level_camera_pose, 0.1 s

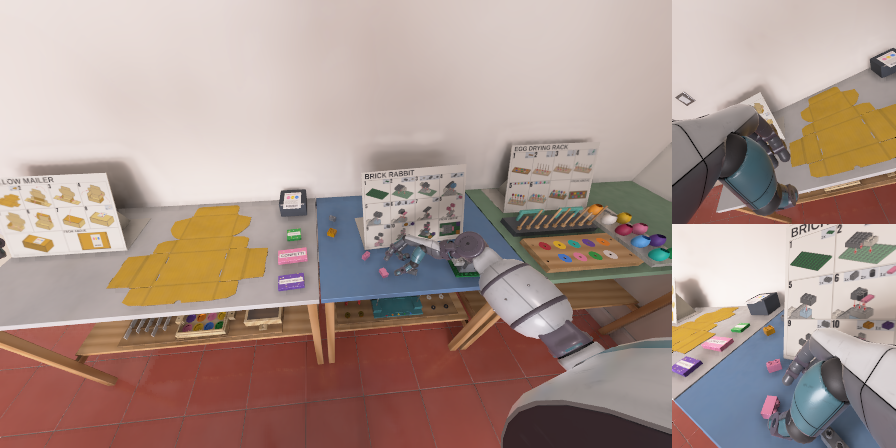R 205 668 498, -66 71 -26, -36 0 93, 28, tips 21 25 154, 22 92 155, 9 55 92. L -613 318 235, 0 100 1, 32 1 -95, 36, tips 21 -30 154, 30 -86 154, 5 -87 154. Base. Camera 711, 0 69 73, 100 0 0
R551667375434571474464500593028t500500500i500500500m500500500 L347579309500600501532501405036t500500500i500500500m500500500 B500500500

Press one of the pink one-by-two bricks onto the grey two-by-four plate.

Li500499500
